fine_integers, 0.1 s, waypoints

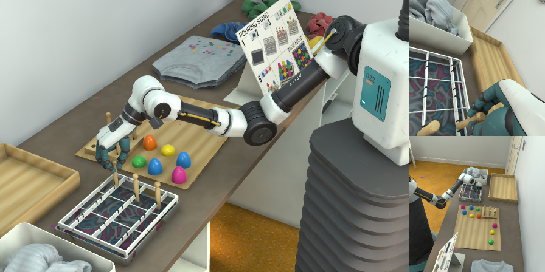R 605 -349 110, 4 -2 -100, 100 -1 4, 3, tips 14 36 124, 24 54 125, 5 55 125, -10 43 56, -22 42 51. Base. Camera 921 855 1025, -36 -75 -56, -90 43 0
60459,-34873,10993,22036,21816,168,344,1434,3608,12399,2384,5386,12506,534,5518,12546,-1040,4275,5587,-2188,4213,5081,0,0,0

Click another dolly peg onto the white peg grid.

60460,-34886,9659,22041,21820,158,0,1334,4908,11999,2294,5030,12327,534,4618,12046,-1063,4307,5573,-2118,4129,5130,-14,-6,10
